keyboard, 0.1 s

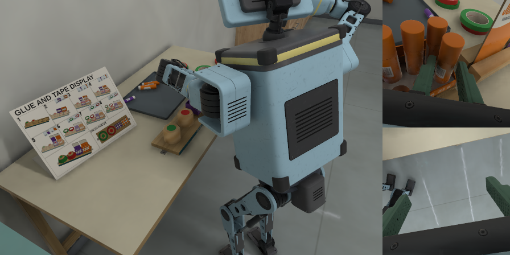R 380 547 1339, -9 98 18, 44 -12 89, 110. L 92 754 1224, -40 38 83, 91 2 42, 30. Base. Camera 833, -2 64 77, 100 3 0

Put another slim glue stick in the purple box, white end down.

L> d1 r10 s2
